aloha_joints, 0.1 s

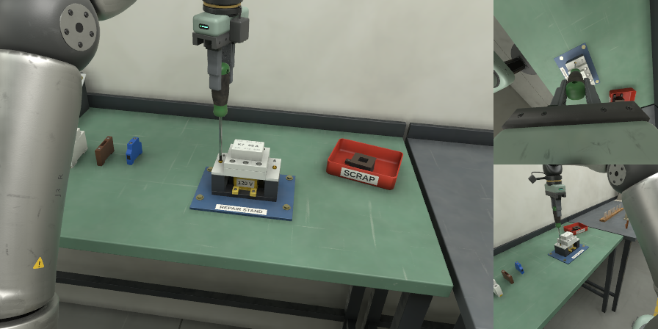R joints 0 26 -22 64 9 92 91, 578 -125 238, -1 0 -100, 94 -35 -1, 31. Torso joints 416. Camera -161 -262 535, 84 9 -54, 14 -99 4
[0.001, 0.455, -0.375, 1.109, 0.165, 1.611, 1.589, 0.28, 0.416]

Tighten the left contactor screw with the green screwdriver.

[0.028, 0.447, -0.326, 1.102, 0.139, 1.615, 1.338, 0.20, 0.416]
